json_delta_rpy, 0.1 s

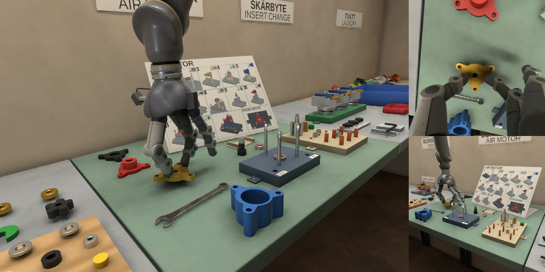R 615 171 49, 0 0 -100, 30 -95 0, 33, tips 0 -30 176, 30 103 173, 0 26 178, -30 98 175. Base. Camera 180 424 250, 76 -58 -28, -62 -78 -7

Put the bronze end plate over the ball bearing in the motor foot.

{"arm": {"position": {"x": -6.7, "y": -12.3, "z": 15.9}, "rotation": {"roll": 0.0, "pitch": 0.0, "yaw": -5.9}, "grip": 0.12, "index": {"index_x": 0.0, "index_y": -2.5, "index_z": 1.1}}}
